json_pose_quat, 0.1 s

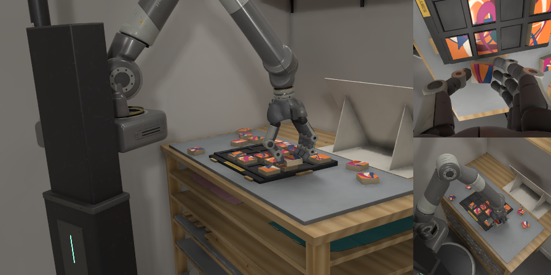R 378 -367 90, 7 -6 -100, 79 -61 9, 46, tips 0 -35 175, 30 32 178, 0 34 178, -30 33 178. Base. Camera -777 -997 482, 75 62 -24, 62 -78 -6
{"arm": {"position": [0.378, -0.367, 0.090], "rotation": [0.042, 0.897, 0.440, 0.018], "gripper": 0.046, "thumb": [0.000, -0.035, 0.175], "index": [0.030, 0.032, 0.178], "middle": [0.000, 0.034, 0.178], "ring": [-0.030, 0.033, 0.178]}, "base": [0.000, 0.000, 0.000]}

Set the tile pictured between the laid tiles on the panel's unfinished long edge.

{"arm": {"position": [0.384, -0.306, 0.090], "rotation": [0.045, 0.872, 0.486, 0.024], "gripper": 0.031, "thumb": [0.000, -0.031, 0.174], "index": [0.030, 0.030, 0.177], "middle": [0.000, 0.030, 0.177], "ring": [-0.030, 0.032, 0.177]}}
